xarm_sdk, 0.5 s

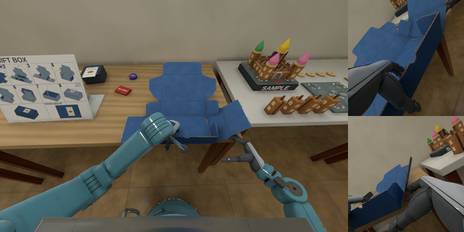R 373 -213 831, 31 93 -21, 95 -30 9, 95, tips 15 -9 124, 20 100 126, 4 103 125. L 412 12 820, -9 9 -99, -93 34 11, 85, tips 14 -1 125, 23 -107 123, 4 -94 123. Base. Head 0 52. Camera 164 0 1299, 62 0 -78, 0 -100 0
right.set_servo_cartesian([372.6, -213.5, 831.5, 157.5, -76.9, 94.5])
right.set_gripper_position(844)
right.move_thumb(14.9, -9.1, 124.0)
right.move_index(20.0, 99.7, 126.0)
right.move_middle(3.8, 102.7, 125.1)
left.set_servo_cartesian([412.5, 11.5, 820.4, 173.5, 3.0, -110.4])
left.set_gripper_position(750)
left.move_thumb(14.5, -0.7, 124.7)
left.move_index(23.2, -106.9, 122.7)
left.move_middle(4.1, -94.0, 123.4)
base.move(0.0, 0.0, 0.0)
head.move(0.1, 51.6)

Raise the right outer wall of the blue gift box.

right.set_servo_cartesian([428.5, -207.2, 845.8, 174.4, -66.0, 94.2])
right.set_gripper_position(850)
right.move_thumb(15.0, -8.6, 124.2)
right.move_index(22.5, 105.1, 124.5)
right.move_middle(3.8, 102.1, 125.0)
left.set_servo_cartesian([409.4, 16.3, 803.5, 170.2, 3.2, -110.3])
left.set_gripper_position(539)
left.move_thumb(15.4, -7.4, 124.7)
left.move_index(21.0, -92.3, 125.8)
left.move_middle(4.1, -92.0, 125.5)
base.move(-0.3, 0.2, 0.0)
